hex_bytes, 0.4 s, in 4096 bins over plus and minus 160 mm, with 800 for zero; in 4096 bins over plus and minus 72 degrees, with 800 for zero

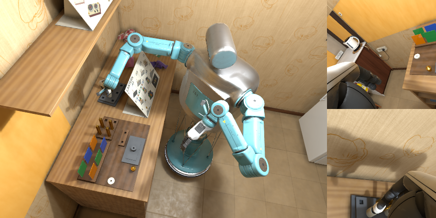R -305 1046 848, -1 100 0, -56 -1 83, 17, tips 15 24 124, 16 70 126, 6 43 74. L 193 884 444, 0 100 0, 77 0 64, 96, tips 15 12 123, 21 -106 124, 4 -106 125. Base. Camera 1271, 5 82 58, 100 -7 0

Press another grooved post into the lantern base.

96748D85F8087FC63DD43800800800800800800800800800800800800800800800000800800800800800800800800800800800800
